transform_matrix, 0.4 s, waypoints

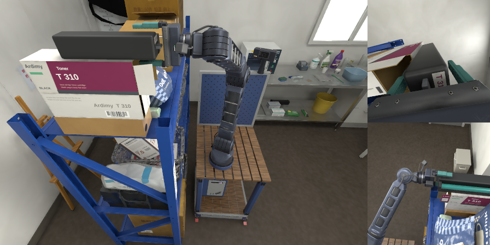R 504 -479 1868, 0 -100 0, 0 0 100, 94. Camera 1051 -310 2040, -75 -6 -66, -6 100 -2
matrix: 1.000 0.001 -0.003 0.504 -0.003 0.002 -1.000 -0.479 0.000 1.000 0.002 1.868; gripper: 0.094

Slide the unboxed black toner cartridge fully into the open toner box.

matrix: 1.000 0.000 -0.003 0.504 -0.003 0.002 -1.000 -0.477 0.000 1.000 0.002 1.869; gripper: 0.060
